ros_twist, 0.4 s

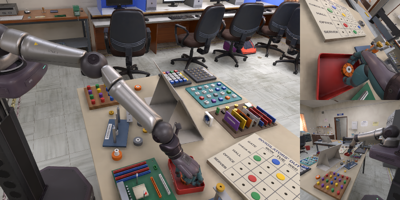R 770 -219 25, 0 0 -100, 90 -43 0, 51, tips 15 14 124, 24 79 125, 7 79 125, -10 41 63, -22 40 57. Camera 604 -729 749, 1 82 -57, 100 1 4

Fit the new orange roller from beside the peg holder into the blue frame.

twist: {linear: {x: -0.002, y: 0.002, z: 0.072}, angular: {x: 0.00, y: 0.00, z: 0.00}}
gripper: {position: 0.050}
thumb: {thumb_x: 0.000, thumb_y: 0.000, thumb_z: 0.000}
index: {index_x: 0.000, index_y: 0.000, index_z: 0.000}
middle: {middle_x: 0.000, middle_y: 0.000, middle_z: 0.000}
ring: {ring_x: 0.000, ring_y: -0.004, ring_z: 0.003}
little: {little_x: 0.002, little_y: -0.002, little_z: 0.004}
